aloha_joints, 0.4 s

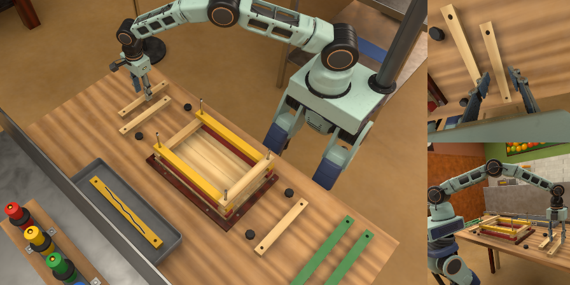R joints 55 67 -6 53 6 60 -60, 382 -562 57, 0 1 -100, -1 -100 0, 52. Torso joints 401. Base. Camera 940 347 1154, -42 -40 -81, -68 73 -1
[0.967, 1.175, -0.099, 0.928, 0.106, 1.048, -1.048, 0.38, 0.401, 0.000, 0.000, 0.000]

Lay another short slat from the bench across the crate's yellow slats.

[0.967, 1.201, -0.099, 0.924, 0.108, 1.025, -1.041, 0.38, 0.401, 0.000, 0.000, 0.000]
